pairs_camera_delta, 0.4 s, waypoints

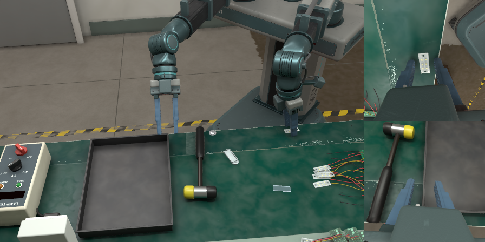R -39 24 1031, 5 100 -2, -100 5 0, 34. L 323 19 1106, 23 69 69, -21 -66 72, 32. Camera 789, -4 -74 -68

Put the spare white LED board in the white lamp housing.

R: position x=+0 y=+0 z=+0 rotation rx=+0.2 ry=+0.0 rz=+0.0 | L: position x=+0 y=-1 z=-1 rotation rx=+0.2 ry=+0.7 rz=-0.8 grip=-19
